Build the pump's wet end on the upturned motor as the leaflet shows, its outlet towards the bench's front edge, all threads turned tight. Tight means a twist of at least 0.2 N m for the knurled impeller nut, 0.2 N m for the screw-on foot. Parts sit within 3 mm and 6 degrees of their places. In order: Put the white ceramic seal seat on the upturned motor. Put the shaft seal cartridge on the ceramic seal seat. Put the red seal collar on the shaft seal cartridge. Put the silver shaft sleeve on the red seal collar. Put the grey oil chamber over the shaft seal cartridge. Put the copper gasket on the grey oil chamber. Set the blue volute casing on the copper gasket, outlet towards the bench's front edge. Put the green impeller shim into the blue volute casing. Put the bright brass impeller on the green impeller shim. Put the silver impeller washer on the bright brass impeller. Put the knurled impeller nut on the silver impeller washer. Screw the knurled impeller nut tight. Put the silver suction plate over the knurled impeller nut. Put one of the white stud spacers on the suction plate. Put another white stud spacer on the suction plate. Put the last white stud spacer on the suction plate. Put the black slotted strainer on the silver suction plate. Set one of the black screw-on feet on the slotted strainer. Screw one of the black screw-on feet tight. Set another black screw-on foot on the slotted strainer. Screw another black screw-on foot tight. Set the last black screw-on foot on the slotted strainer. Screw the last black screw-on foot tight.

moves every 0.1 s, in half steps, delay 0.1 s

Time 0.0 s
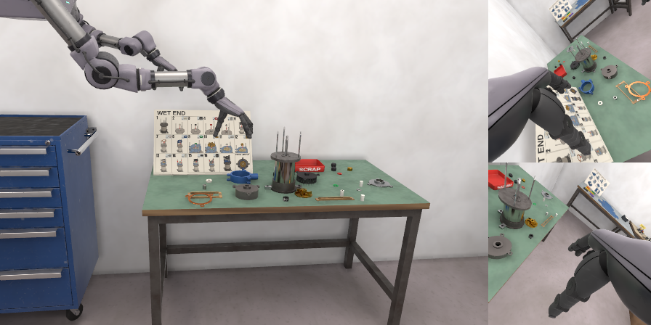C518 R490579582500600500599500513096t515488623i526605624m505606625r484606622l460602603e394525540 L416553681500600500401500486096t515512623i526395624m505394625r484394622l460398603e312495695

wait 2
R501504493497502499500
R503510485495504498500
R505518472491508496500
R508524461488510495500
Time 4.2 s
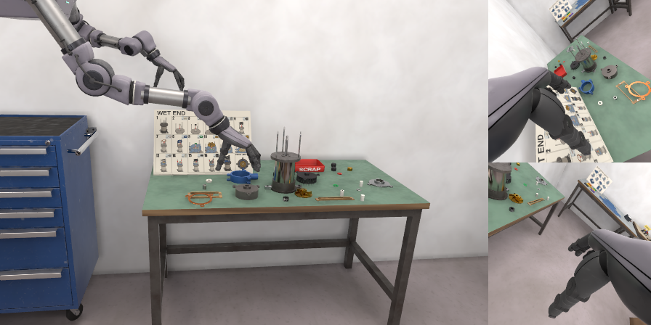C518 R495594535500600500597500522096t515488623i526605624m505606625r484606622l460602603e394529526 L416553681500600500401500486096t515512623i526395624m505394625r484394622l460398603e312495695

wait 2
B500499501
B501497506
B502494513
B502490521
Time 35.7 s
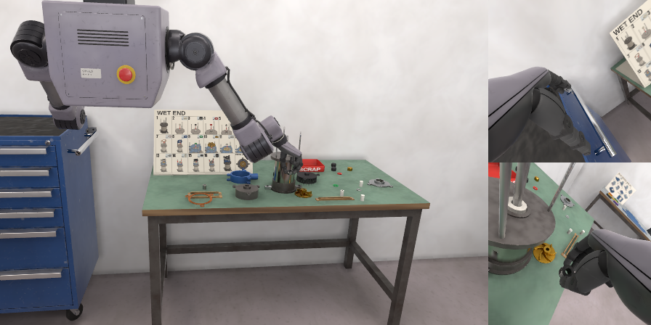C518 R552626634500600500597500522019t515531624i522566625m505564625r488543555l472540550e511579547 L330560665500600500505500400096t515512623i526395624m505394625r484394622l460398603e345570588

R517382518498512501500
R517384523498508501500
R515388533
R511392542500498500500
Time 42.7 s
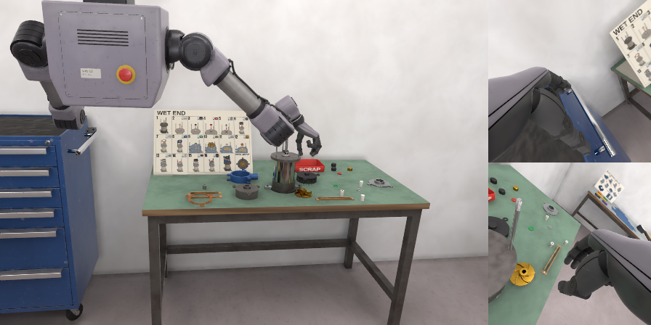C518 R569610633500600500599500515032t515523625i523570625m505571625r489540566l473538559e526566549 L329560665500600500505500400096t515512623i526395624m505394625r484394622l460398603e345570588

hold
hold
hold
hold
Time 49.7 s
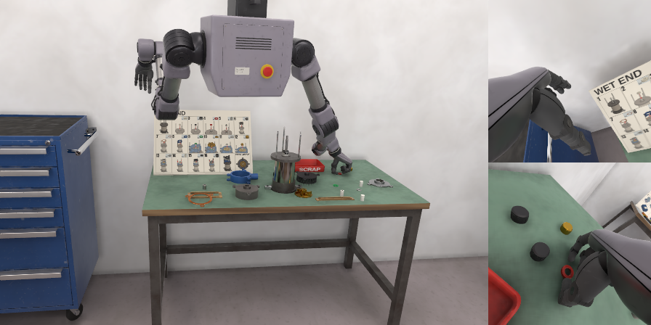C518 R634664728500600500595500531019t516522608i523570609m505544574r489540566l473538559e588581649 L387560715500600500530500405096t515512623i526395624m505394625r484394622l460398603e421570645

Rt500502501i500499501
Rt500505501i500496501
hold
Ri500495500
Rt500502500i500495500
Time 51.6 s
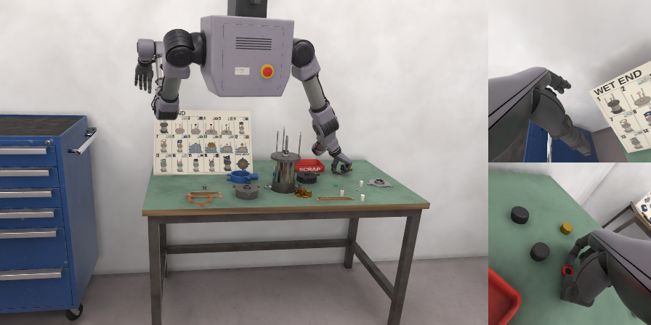C518 R634663728500600500595500531009t515528608i522561609m505544566r488541559l473538554e589581647 L387560715500600500530500405096t515512623i526395624m505394625r484394622l460398603e421570645

R501444511500502500500
R499426532500508500500r500501499l500501499
R497412554500512500500
R495406566500516500500
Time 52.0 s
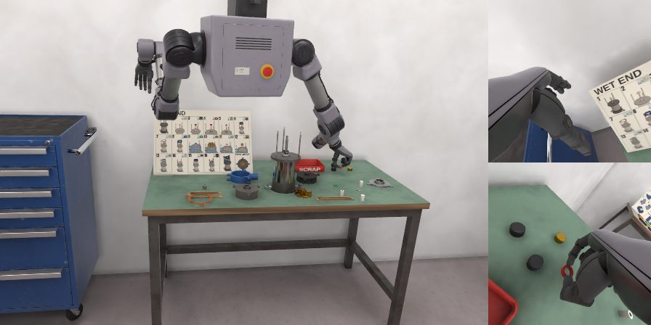C518 R634653730500600500596500529010t515528608i522561609m505545565r488541558l473539553e594578646 L387560715500600500530500405096t515512623i526395624m505394625r484394622l460398603e421570645

R496406568500516500500
R498408563498514501500
R497402561498514501500
R496400555500512500500
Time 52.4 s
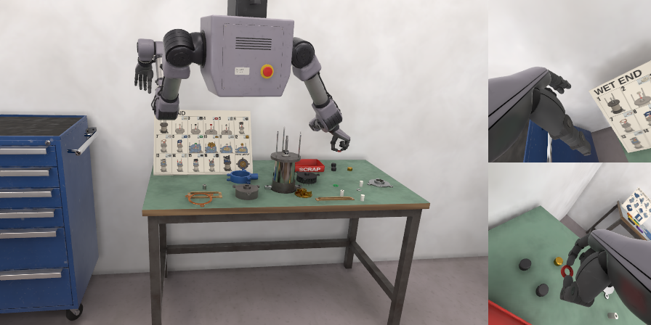C518 R633634743500600500598500519010t515528608i522561609m505545565r488542557l472539552e593574658 L387560715500600500530500405096t515512623i526395624m505394625r484394622l460398603e421570645

R494398551500508500500
R494396547
R492396543
R488394541499498498500
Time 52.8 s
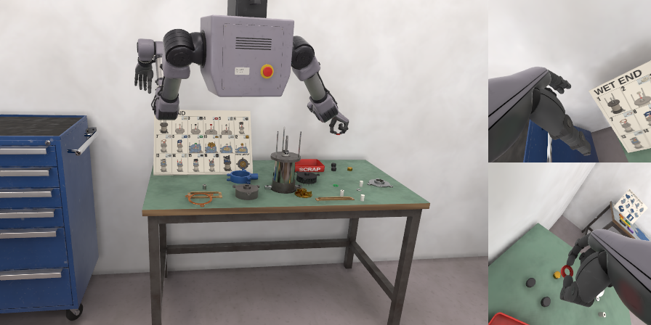C518 R632613754500600500599500512010t515528608i522561609m505545565r488542557l472539552e591567669 L387560715500600500530500405096t515512623i526395624m505394625r484394622l460398603e421570645

R487398539500494500500
R489416534500492500500
R491434525500494500500
R494464515
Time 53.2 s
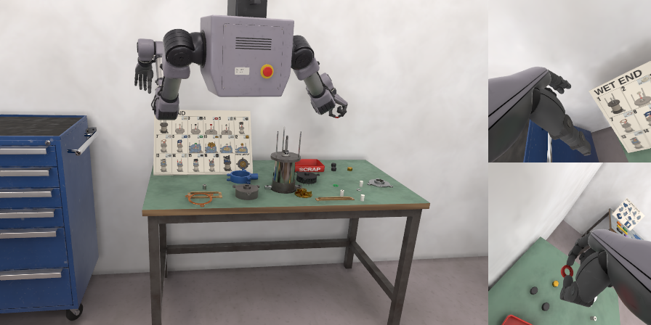C518 R630592762500600500599500516010t515528608i522561609m505545565r488542557l472539552e590561678 L387560715500600500530500405096t515512623i526395624m505394625r484394622l460398603e421570645

R497486506
hold
hold
hold
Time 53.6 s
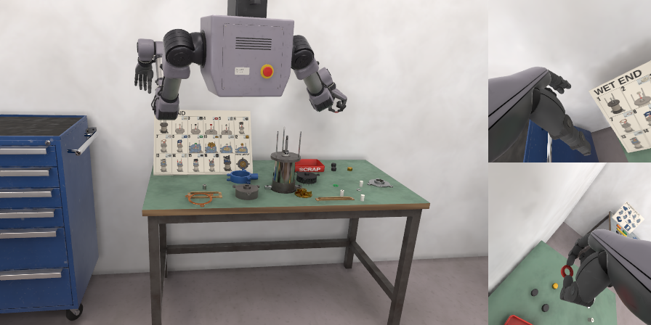C518 R629587764500600500599500517010t515528608i522561609m505545565r488542557l472539552e588559681 L387560715500600500530500405096t515512623i526395624m505394625r484394622l460398603e421570645

B497504500
B493510500
B488518500
B483525500
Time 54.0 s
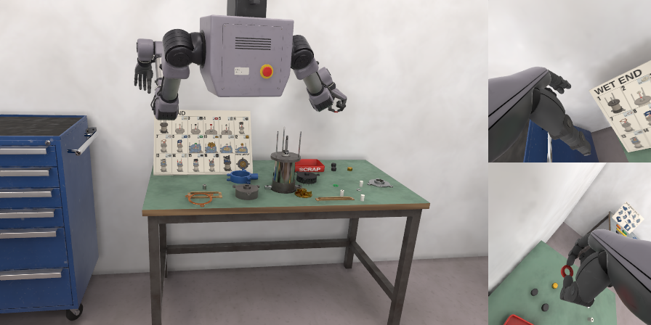C518 R628587763500600500599500517010t515528608i522561609m505545565r488542557l472539552e587559679 L386560714500600500530500405096t515512623i526395624m505394625r484394622l460398603e419570643

R499502498 B478531501
B474537501
B469543501
B466549500
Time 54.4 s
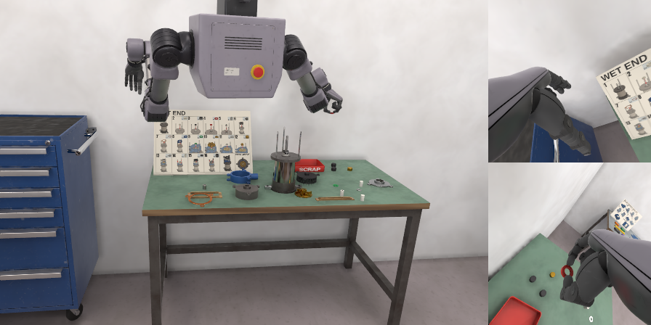C518 R619587751500600500599500517010t515528608i522561609m505545565r488542557l472539552e578559667 L377560702500600500530500405096t515512623i526395624m505394625r484394622l460398603e410570631

B463552501
B461556501
B459558501
B457561501
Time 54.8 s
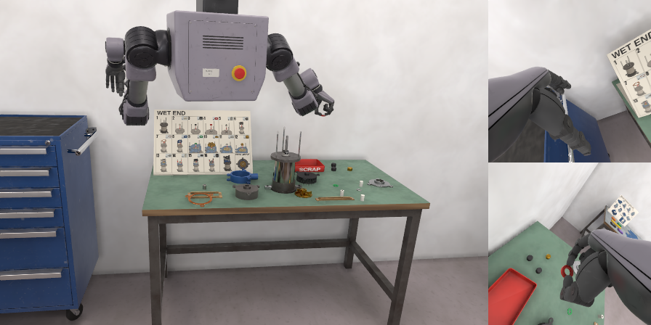C518 R603588730500600500598500517010t515528608i522561609m505545565r488542557l472539552e562559647 L360560681500600500531500405096t515512623i526395624m505394625r484394622l460398603e395570611

B458560501
B457561501
B458560501
B459559501
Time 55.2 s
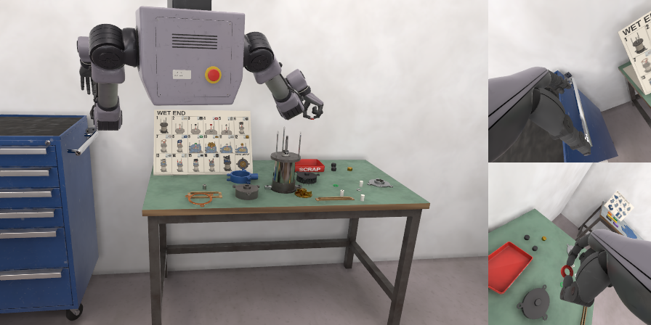C518 R584588706500600500598500517010t515528608i522561609m505545565r488542557l472539552e544559623 L342560656500600500531500405096t515512623i526395624m505394625r484394622l460398603e376570586

B461556501
B464550501
B467546501
B471541500
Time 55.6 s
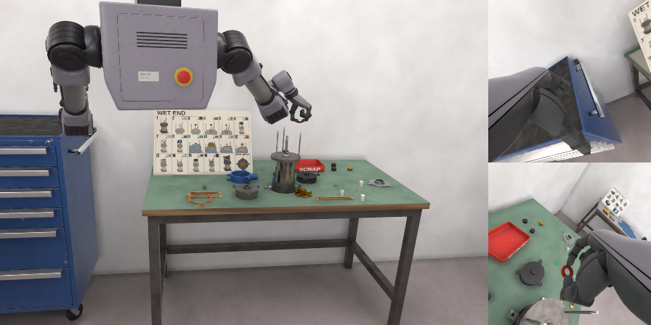C518 R566588684500600500598500518010t515528608i522561609m505545565r488542557l472539552e527559601 L324560633500600500531500405096t515512623i526395624m505394625r484394622l460398603e359570563

B475536500
B480530500
B485522501
B490514501
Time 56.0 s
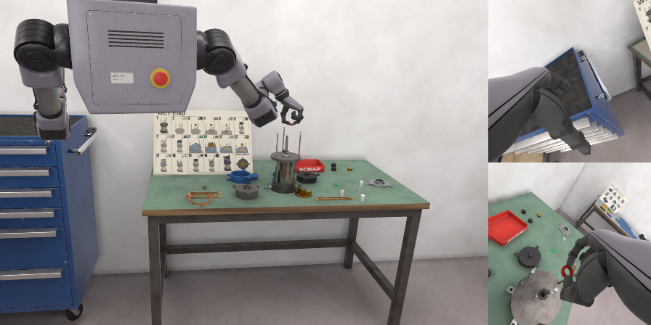C518 R555588669500600500598500518010t515528608i522561609m505545565r488542557l472539552e516559586 L313560618500600500531500405096t515512623i526395624m505394625r484394622l460398603e348570549

B495507500
hold
hold
hold
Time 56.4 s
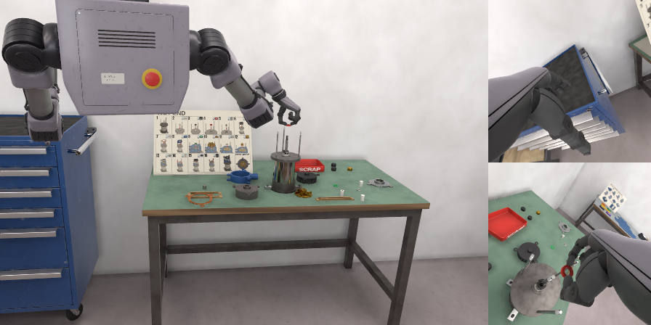C518 R553587666500600500598500518010t515528608i522561609m505545565r488542557l472539552e513559582 L311560615500600500531500405096t515512623i526395624m505394625r484394622l460398603e345570545

hold
R498522501
R497544506
R496554505
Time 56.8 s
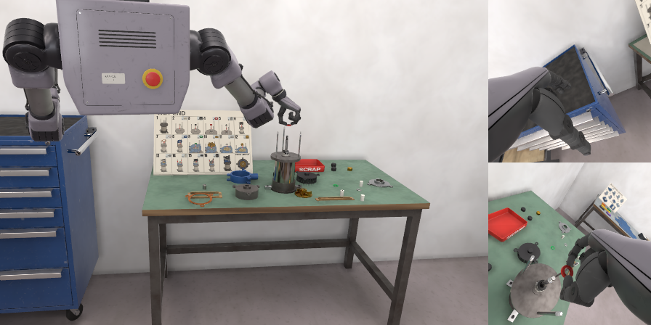C518 R553589666500600500598500518010t515528608i522561609m505545565r488542557l472539552e512559582 L311560615500600500531500405096t515512623i526395624m505394625r484394622l460398603e345570545

R499550503
R502538499
R500526500
R500522500
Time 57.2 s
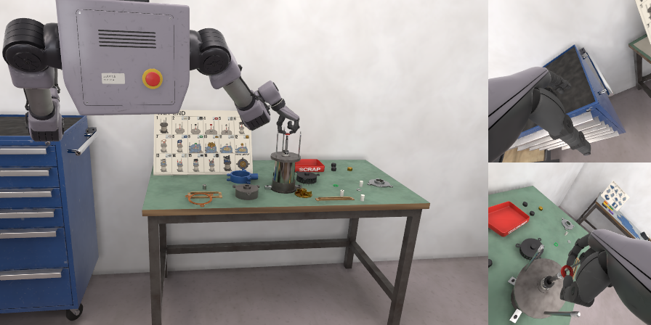C518 R552599667500600500598500518010t515528608i522561609m505545565r488542557l472539552e510561582 L311560615500600500531500405096t515512623i526395624m505394625r484394622l460398603e345570545

R500526500
R500534500
R500540500
R500550500
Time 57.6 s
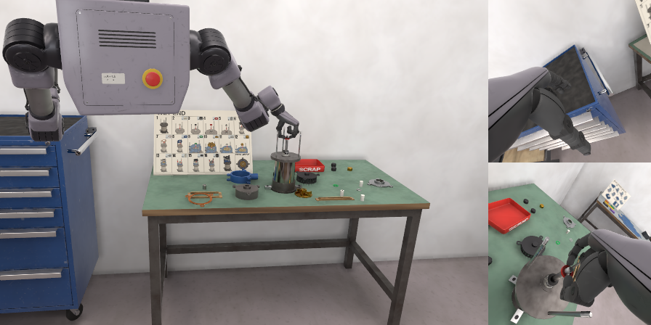C518 R552604667500600500598500518010t515528608i522561609m505545565r488542557l472539552e508562582 L311560615500600500531500405096t515512623i526395624m505394625r484394622l460398603e345570545

R499556498
R499546498
R500528500
R500514500
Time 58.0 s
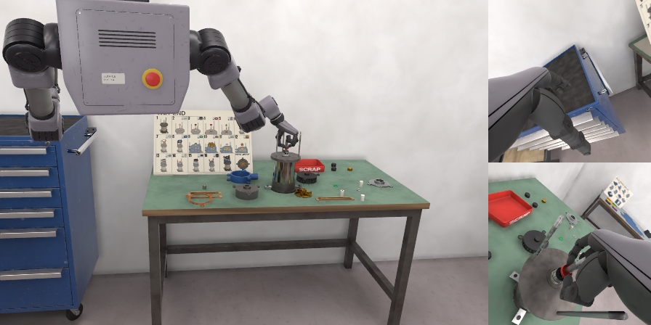C518 R552615667500600500598500518010t515528608i522561610m505545565r488542557l472539552e505563583 L311560615500600500531500405096t515512623i526395624m505394625r484394622l460398603e345570545

hold
hold
R500500500
Rt502504499i500496499
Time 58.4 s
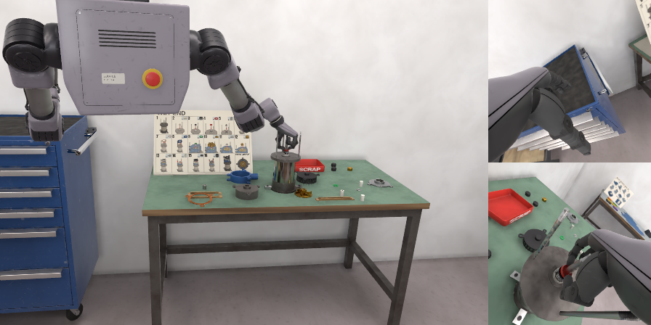C518 R552616667500600500598500518010t515528608i522561610m505545565r488542557l472539552e505564583 L311560615500600500531500405096t515512623i526395624m505394625r484394622l460398603e345570545

Rt501501500i500499500
Rt500499500i500501500
hold
Rt499498500i500502500
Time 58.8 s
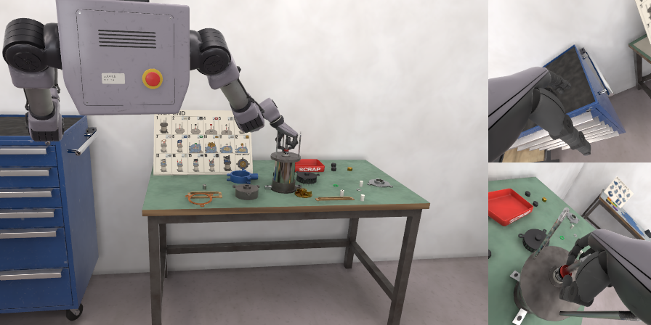C518 R552616667500600500598500518010t516528609i522561610m505545565r488542557l472539552e505564583 L311560615500600500531500405096t515512623i526395624m505394625r484394622l460398603e345570545

Rt500497500i501505500m500499503r500499503l500499502
Rt500496500i501507500m500499506r500499505l500499504
Rt500498500m500500506r500499505l500498505
Rm500500506r500499505l500499505
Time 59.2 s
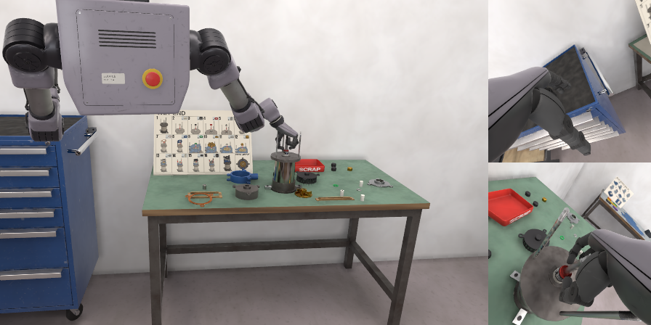C518 R552616667500600500598500518016t516524608i523567610m505544569r489541561l473538555e505564583 L311560615500600500531500405096t515512623i526395624m505394625r484394622l460398603e345570545

Rr500499504
R500498500
R500484500m500500501l500500501
R500466500m500500501
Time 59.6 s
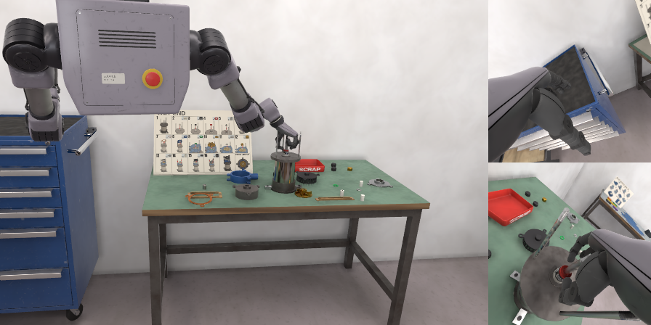C518 R552616667500600500598500518017t515524609i523569610m505544573r489540565l473538559e505564583 L311560615500600500531500405096t515512623i526395624m505394625r484394622l460398603e345570545

R501442502
R500424500
R500412500
R500412500
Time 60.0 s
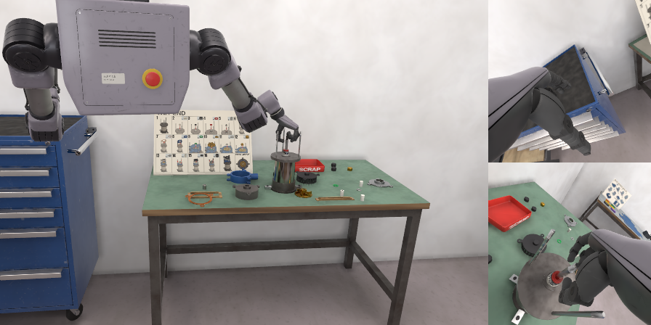C518 R552605667500600501598500518017t515524609i523569610m505544574r489540566l473538559e508563582 L310560615500600500531500405096t515512623i526395624m505394625r484394622l460398603e345570545

R501422502
R500440500
R500466500
hold
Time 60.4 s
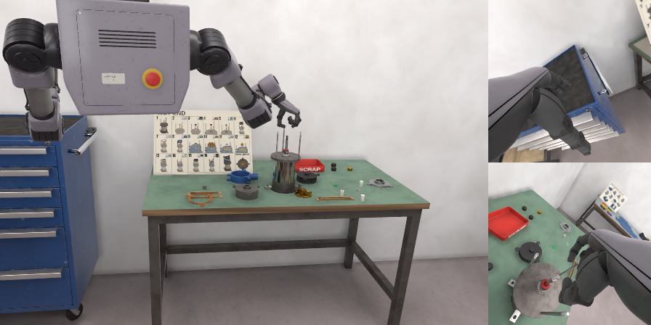C518 R552588667500600501598500518017t515524609i523569610m505544574r489540566l473538559e512559583 L311560615500600500531500405096t515512623i526395624m505394625r484394622l460398603e345570545

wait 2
R500500500
hold
Rt500498503i500504505m500500504
Rt499489512i501515514m500503522
Rt499475515i502528515m500525542
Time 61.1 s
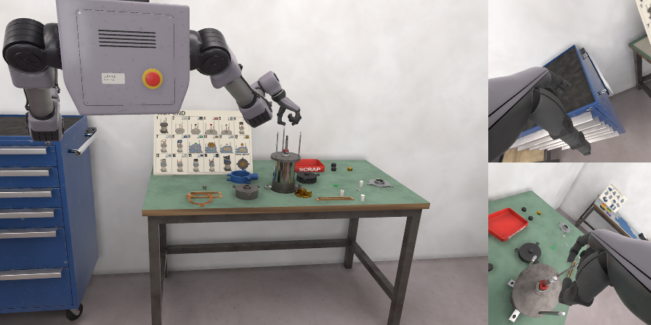C518 R552588667500600500598500518018t515524609i523570611m505544575r489540566l473538559e512559583 L311560615500600500531500405096t515512623i526395624m505394625r484394622l460398603e345570545

Rt500469511i502528509m500549544
Rt501476504i502521501m500558528
Rm500537508
Rt500495499m500519501
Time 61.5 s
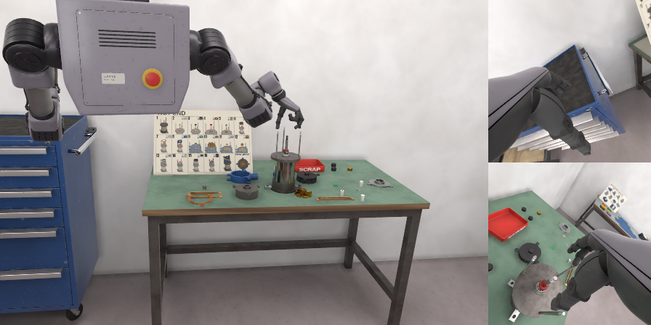C518 R552588667500600500598500518087t515493624i526603625m505587625r489540566l473538559e512559583 L311560615500600500531500405096t515512623i526395624m505394625r484394622l460398603e345570545

hold
Rt500502500i500499500m500499500
R485486501t500508502i500496501m500493500
R462466505500496500500t500511501i499494500m500489500
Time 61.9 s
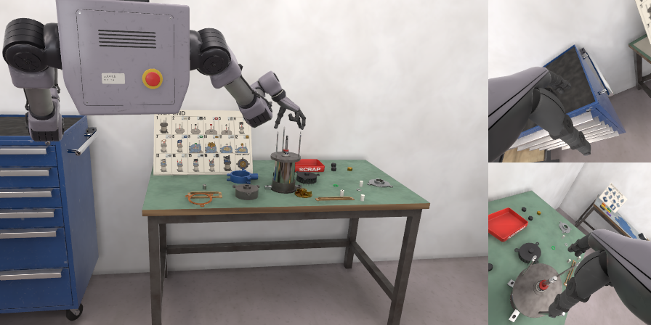C518 R552588667500600500598500518096t515489623i526603625m505605626r489540566l473538559e512559583 L311560615500600500531500405096t515512623i526395624m505394625r484394622l460398603e345570545

R432466510500490500500t500512500i499494499m500489500
R408484511500482500500t500511500i499494499m500489500
R394512510500476500500t500510500i499493499m500489500
R392532507498472501500t500510500i499492500m500489500
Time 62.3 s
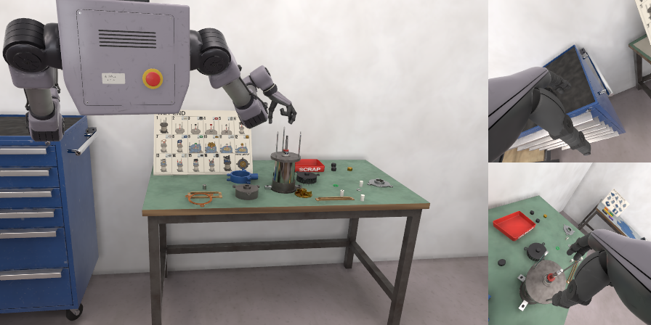C518 R537583669500600501596500527072t515504624i525593626m505590625r489540566l473538559e504563584 L311560615500600500531500405096t515512623i526395624m505394625r484394622l460398603e345570545

R397548504498468501500t500511500i499490500m500489500
R401558502500464500500t500511500i499490500m500489500
R409564497501464502500t500510500i499489500m500489500
R414568492501462502500t500509500i499489500m500495500
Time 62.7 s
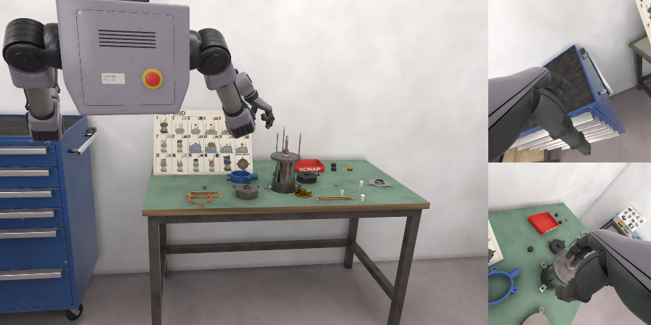C518 R518591669501600500589499546050t515515625i524582626m505578625r489540566l473538559e496570580 L310560615500600500531500405096t515512623i526395624m505394625r484394622l460398603e345570545

R416572489500462500500t500502500i499490500m500495500
R417572486500462500500t500503500i500495500
R418574483499460503500t500500499i500499500m500498500
R419574481499460503500t500509498i500496499m500495498r500500499l500500499
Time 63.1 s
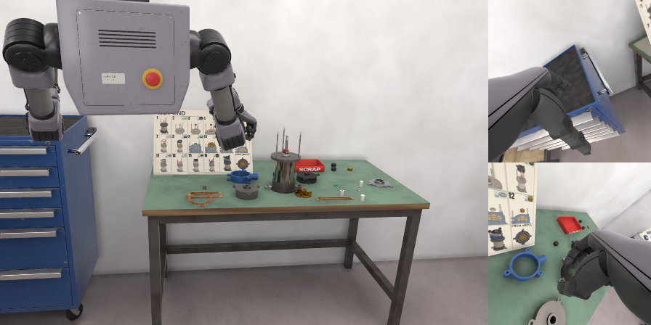C518 R501605667501600500574499568033t515522625i523570626m505570625r489540566l473538559e488579571 L311560615500600500531500405096t515512623i526395624m505394625r484394622l460398603e345570545

R419574476501462502500t500501500i500498500m500499500r500500501l500500501
R419574473500464500500t500502500i500497500m500498500r500500501l500501500
R418574472500464500500t500508498i500495499m500496499r500500498l500500498
R418574472501466502500t500499500i500501500m500501500r500501500l500500499
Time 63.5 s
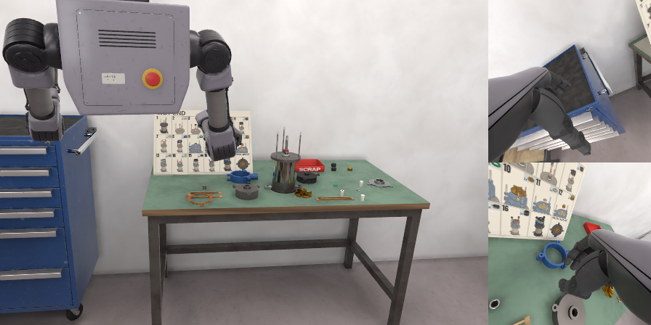C518 R484621662500600500552500585027t515526624i522568625m505568625r489540566l473538560e480586561 L311560615500600500531500405096t515512623i526395624m505394625r484394622l460398603e345570545

R418576472501466502500r500500501l500499501
R423578471501468502500r500500501
R437574477501474502500l500500501
R459568484500480500500
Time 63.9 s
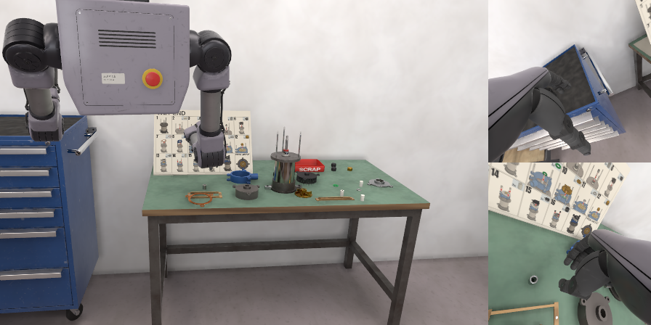C518 R467636657500600500530500595028t515526624i522569625m505568625r489540566l473537560e472590552 L310560615500600500531500405096t515512623i526395624m505394625r484394622l460398603e345570545

R480548493500488500500
R494522497
hold
hold
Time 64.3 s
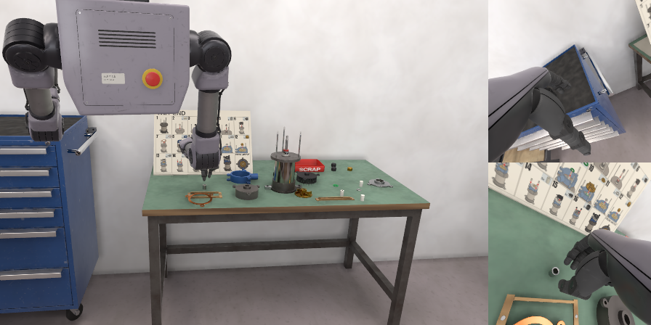C518 R461646654500600500521500598029t515525624i522569625m505568625r489540566l473537560e469590550 L311560615500600500531500405096t515512623i526395624m505394625r484394622l460398603e345570545

R499504503
R495522512
R491540521
R488546520
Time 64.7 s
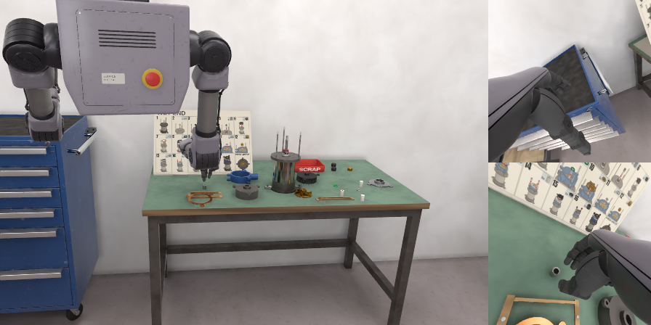C518 R461648655500600500521500598029t515525624i522569625m505568625r489540566l473537560e468590551 L311560615500600500531500405096t515512623i526395624m505394625r484394622l460398603e345570545

R491542512
R497534504
R500526500
R501512502
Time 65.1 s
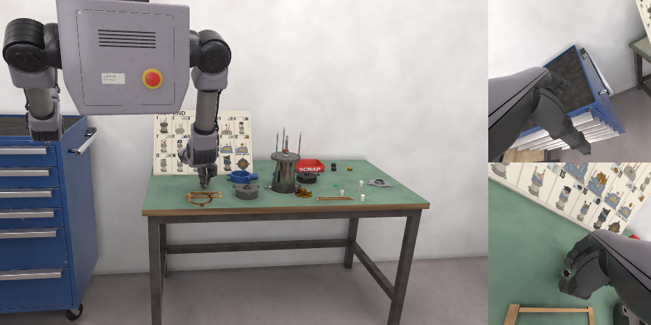C518 R460657658500600500521501598029t515525624i522569625m505568625r489540566l473537560e466588557 L310560615500600500531500405096t515512623i526395624m505394625r484394622l460398603e345570545

hold
hold
hold
R499502498500498500500t500501500i500498500m500499500
Rt500504500i500495500m500496500
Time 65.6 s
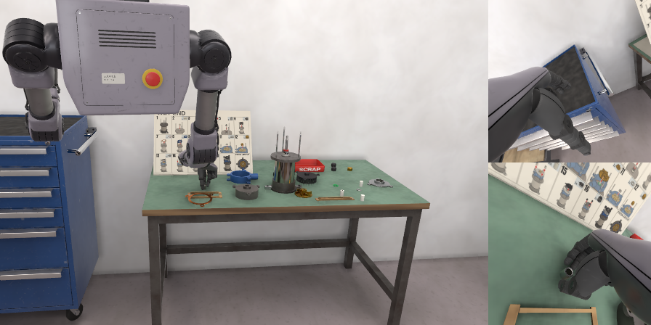C518 R460658658500600500521500598029t515525624i522569625m505568625r489540566l473537560e466588557 L311560615500600500531500405096t515512623i526395624m505394625r484394622l460398603e345570545

R500500500
Ri500495500m500496500
Rt500503500i500495500m500496500
Ri500495500m500496500
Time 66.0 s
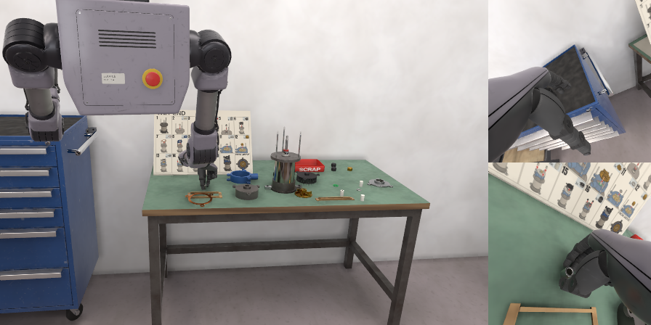C518 R459658658500600500520500598020t515529624i522563625m505564625r489540566l473537560e466588557 L311560615500600500531500405096t515512623i526395624m505394625r484394622l460398603e345570545

Rt500503500i499495500m500495500
Rt500503500i499494500m500495500
Rt500499500i500499499m500495500
Rt500502499i500498499m500499499
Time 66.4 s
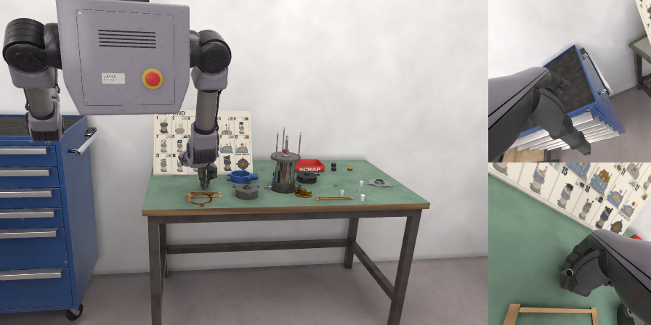C518 R459658658500600500520500598014t515530624i521558626m505559625r489540566l473537560e466588557 L311560615500600500531500405096t515512623i526395624m505394625r484394622l460398603e345570545

Rt501509498i500496499m500498499r500500499l500500498
Rt501514496i500494498m500497497r500500497
Rt501510497i500495498m500497498l500500497
Rt501510498i500494498m500495498r500500497
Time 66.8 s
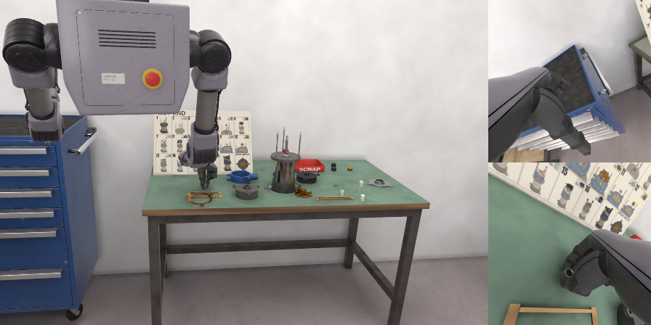C518 R459658658500600500520500598012t515532624i521558625m505559625r489540564l473537558e466588557 L311560615500600500531500405096t515512623i526395624m505394625r484394622l460398603e345570545

Rr500500497l500500498
Rl500500498
Rt501510497r500500497l500500498
R500498500t501511497r500501497l500500498
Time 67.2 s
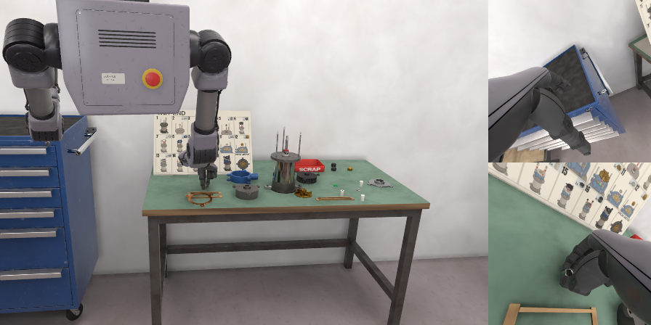C518 R460658658500600500520500598012t515531624i521558625m505559625r489540561l473537555e466588557 L311560615500600500531500405096t515512623i526395624m505394625r484394622l460398603e345570545

R500490500l500501498
R502478499500502500500i499494498r500501498l500501498
R507458501500504500500t501512497r500501498l500501498
R515438503500508500500i499493498m500494498
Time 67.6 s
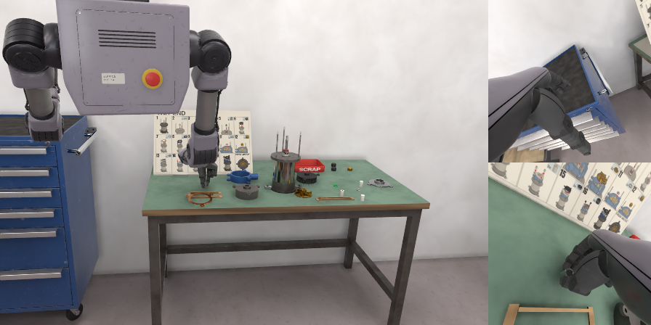C518 R460654658500600500522500598012t515532624i521558625m505559625r488542557l473538553e467588555 L310560615500600500531500405096t515512623i526395624m505394625r484394622l460398603e345570545

R541424507500516500500r500501499l500501499
R566420512500522500500t501513496i499492497m500493497r500501499l500501499
R582416517500526500500
R585416518500526500500l500501499
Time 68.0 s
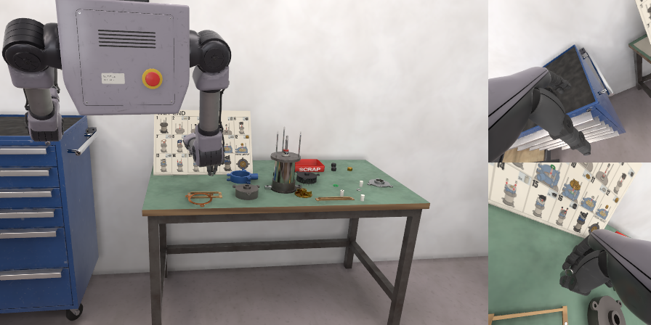C518 R469640660499600501533500595011t515532624i521557625m505559625r488543556l472539551e471589555 L311560615500600500531500405096t515512623i526395624m505394625r484394622l460398603e345570545

R586414519499528498500
R586416519499530498500
R584416520498532501500
R586416519498532501500
